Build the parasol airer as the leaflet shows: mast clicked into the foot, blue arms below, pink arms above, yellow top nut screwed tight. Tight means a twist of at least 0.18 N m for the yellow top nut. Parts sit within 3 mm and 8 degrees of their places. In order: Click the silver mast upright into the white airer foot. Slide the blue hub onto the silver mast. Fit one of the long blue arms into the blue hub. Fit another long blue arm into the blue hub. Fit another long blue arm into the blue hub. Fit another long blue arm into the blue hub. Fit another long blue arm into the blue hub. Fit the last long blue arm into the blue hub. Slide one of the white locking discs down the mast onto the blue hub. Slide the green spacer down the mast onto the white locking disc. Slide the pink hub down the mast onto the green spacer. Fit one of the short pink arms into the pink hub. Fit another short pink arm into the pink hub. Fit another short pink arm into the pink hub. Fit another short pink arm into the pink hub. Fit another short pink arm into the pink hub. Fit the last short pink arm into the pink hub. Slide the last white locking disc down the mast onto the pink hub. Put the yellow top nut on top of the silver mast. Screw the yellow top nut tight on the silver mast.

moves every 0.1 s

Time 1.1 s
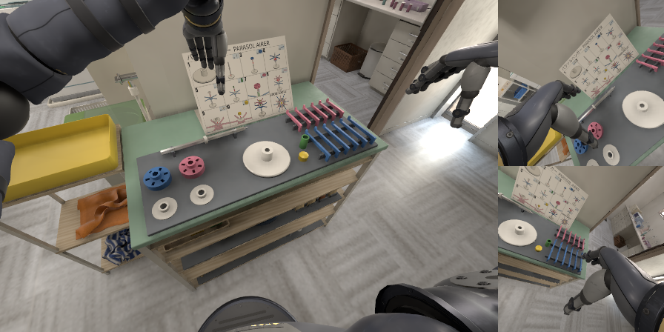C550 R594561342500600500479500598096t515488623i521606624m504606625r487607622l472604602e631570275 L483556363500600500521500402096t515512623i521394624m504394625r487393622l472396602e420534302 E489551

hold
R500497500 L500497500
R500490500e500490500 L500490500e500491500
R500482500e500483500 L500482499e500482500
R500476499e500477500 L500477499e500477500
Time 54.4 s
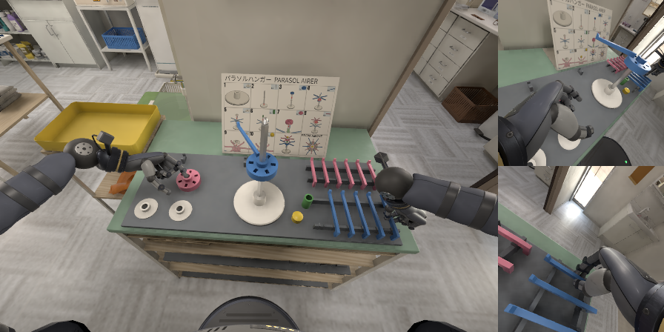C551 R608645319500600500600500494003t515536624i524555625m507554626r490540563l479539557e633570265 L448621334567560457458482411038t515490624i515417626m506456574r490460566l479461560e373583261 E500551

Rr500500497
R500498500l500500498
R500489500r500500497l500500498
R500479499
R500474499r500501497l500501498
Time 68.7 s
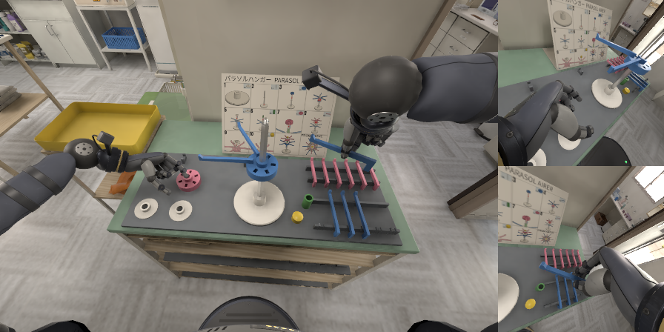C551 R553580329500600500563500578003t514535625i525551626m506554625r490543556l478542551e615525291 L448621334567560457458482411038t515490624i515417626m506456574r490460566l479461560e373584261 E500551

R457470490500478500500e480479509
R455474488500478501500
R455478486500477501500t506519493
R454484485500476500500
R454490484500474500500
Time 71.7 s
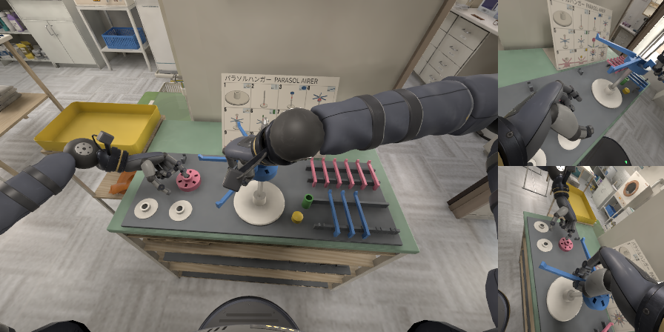C551 R496597320499600501430499571003t515534625i525550626m507554625r490543556l478542551e594539311 L448621334567561457458482411038t515490624i515417626m506456574r490460566l479461560e373583261 E500551

hold
R501501500499500501500
R501502500498500502500
R501504500
R500506500
R500507500
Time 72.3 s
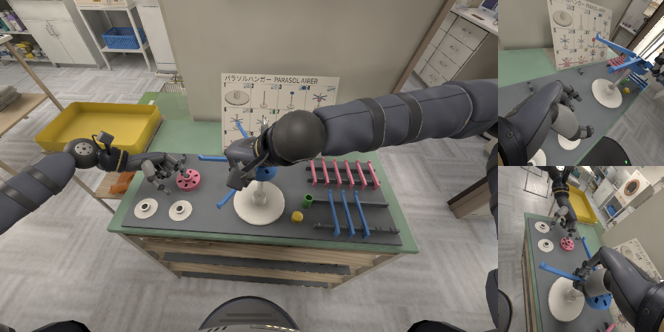C551 R496598320498600500430499571003t515534625i525550626m507554625r490543556l478542551e595541310 L448621334567561457458482411038t515490624i515417626m506456574r490460566l479461560e373583261 E500551

R500506500500500499500
R500504500
hold
hold
hold
Rt504510498i498496499m499497499
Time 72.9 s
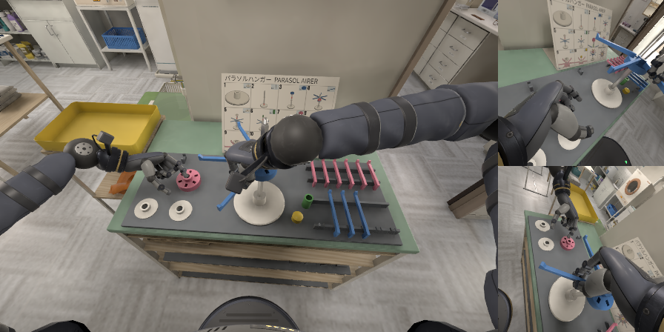C551 R496600320499600500430499571003t515534625i525550626m507554625r490543556l478542551e594542311 L448621334567561457458483411038t515490624i515417626m506456574r490460566l479461560e373583261 E500551

R500499500t500499500i500501500m500499500
Rt500498500i500502501m500502500
R500498500t500498500i500503501m500503500
Rt501498500i501507502m500505500
R500496500t501494499i500511500m500508500r500499502l500499501
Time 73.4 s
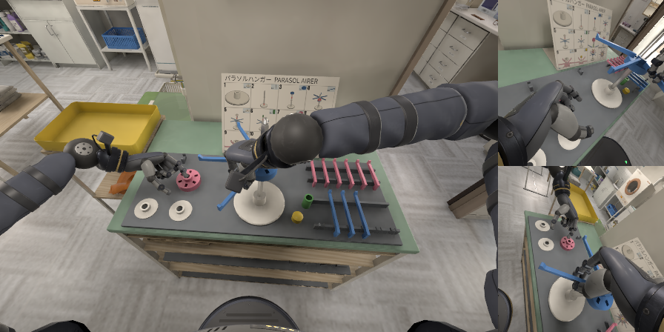C551 R496600320499600500430499571009t515531625i524553627m507557625r490543556l478542551e594542311 L448621334567560457458482411038t515490624i515417626m506456574r490460566l479461560e373583261 E500551

R500488499501501500500t500490499i500517500m500513500r500497503l501498505
R500478498501504500500t500494499i499514499m500510500r500498506l500499503
R500471492500514500500t500498500i499509499l501498506e489474500
R501469487499526499500t500501500r500500503
R505470485499534499500i500500499r500500502
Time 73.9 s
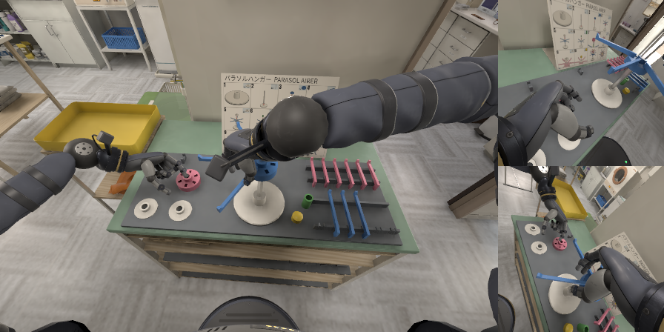C551 R496589318499600500442499581030t515523624i523569626m507569625r490540562l478540556e590532311 L448621334567561457458482411038t515490624i515417626m506456574r490460566l479461560e373583261 E500551

R511473488499538499500r500500502l500500502
R521477493500539499500r500500502
R529482498500537499500r500500502e492476494
R538490506500533499500r500500502e507483490
R544498513500530499500e520483485
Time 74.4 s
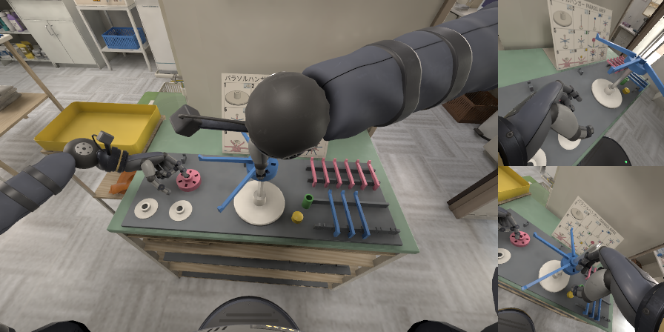C551 R506577315499600500506500600030t515524624i524569625m507569625r490540565l478539559e584519309 L448621334567560457458483411038t515490624i515417626m506456574r490460566l479461560e373584261 E500551

R548507520499525500500e528492483
R549513523500522500500e533507487
R548521523500519499500e532518491
R547527521500518499500e530521491
R546531516500518500500e526522490
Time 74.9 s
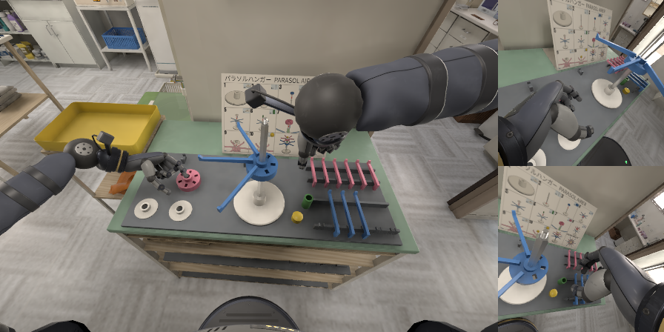C551 R534586327500600500550500587030t515524624i524569625m507569625r490540566l478539559e601523302 L448621334567561457458483411038t515490624i515417626m506456574r490460566l479461560e373583261 E500551

R545533511500519500500e525523490
R544535505500519499500e523522490
R544537501500518499500e522522488
R542537498501519500500e521522487
R541537495501520500500e519522487
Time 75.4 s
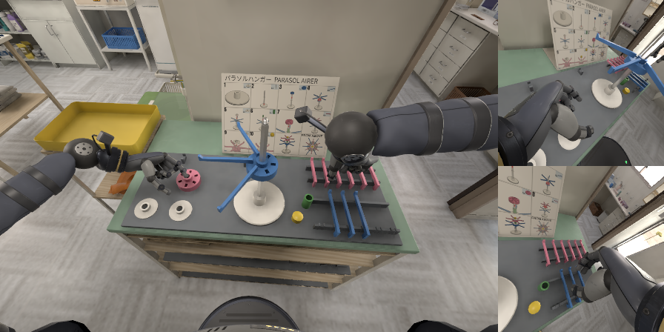C551 R558605330499600500577501564030t515524624i524569625m507569625r490540566l478539559e614536295 L448621334567560457458482411038t515490624i515417626m506456574r490460566l479461560e373583261 E500551

R540538492500520499500e516522488
R539538490500521499500e516522487
R537537489500523500500
R534535488500525500500
R530532488500527500500
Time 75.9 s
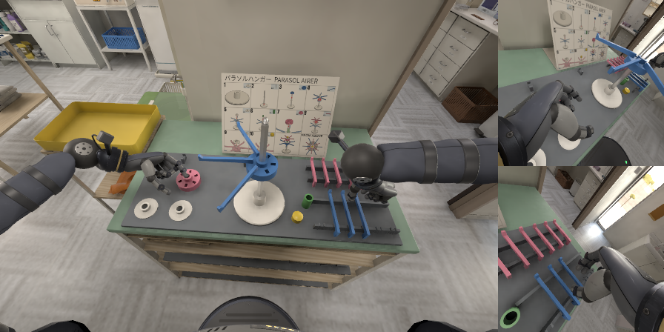C551 R579625324499600500596501527030t515524624i524569625m507569625r490540566l478539559e622547288 L448621334567561457458482411038t515490624i515417626m506456574r490460566l479461560e373583261 E500551

R525528488500527499500
R517520491500521499500
R510512494500513500500
R505506497500506500500
hold
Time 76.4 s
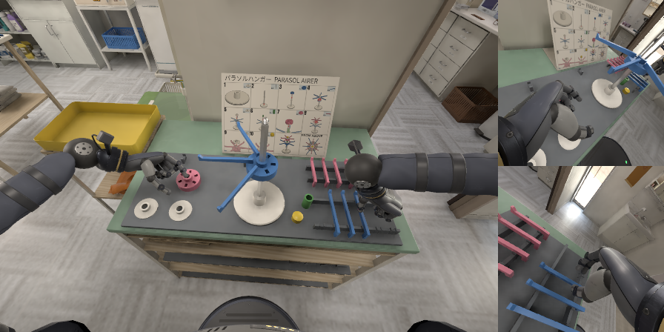C551 R587635320500600500600500494030t515524624i524569625m507569625r490540566l478539559e624553286 L448621334567561457458482411038t515490624i515417626m506456574r490460566l479461560e373583261 E500551

hold
hold
hold
R500508501t500505500i500497500m500496500
R500516501i500496500
R500519500t500505500i500496500m500495500
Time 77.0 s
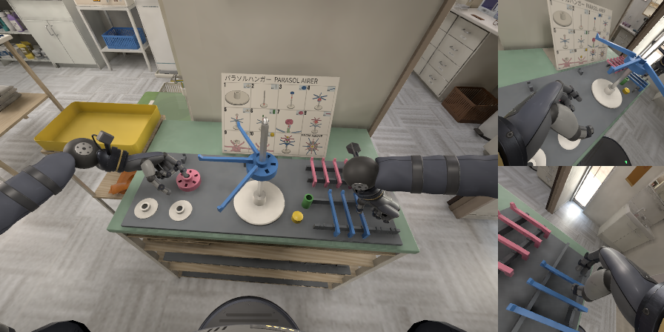C551 R587637321500600500600500494026t515526625i524568625m507567625r490540566l478539559e623555288 L448621334567561457458483411038t515490624i515417626m506456574r490460566l479461560e373583261 E500551

R500518500t500505500i500496500m500495500
R500514500t500504500i500496500m500495500
R500509500t500504500i500496500m500495500
Rt500505500i500496500m500495500
R500501499t500505500i500496500m500495500
